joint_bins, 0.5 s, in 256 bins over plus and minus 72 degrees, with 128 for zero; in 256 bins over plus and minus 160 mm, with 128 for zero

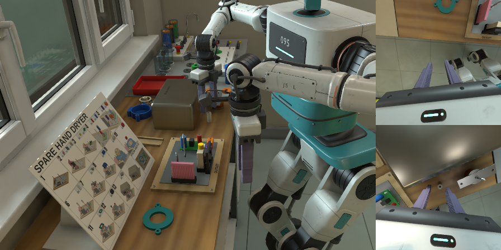R joints 70 86 -84 139 -101 82 -66, 283 -322 70, 0 1 -100, -88 -48 0, 48. L joints 113 61 -104 116 103 -91 39, 398 270 198, 0 0 -100, -26 -97 0, 40. Torso joints 312. Base. Camera 712 955 764, -22 -84 -50, -95 30 -8

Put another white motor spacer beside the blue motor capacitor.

127 130 127 129 126 126 125 95 128 128 128 128 128 128 128 80 128 128 128 128
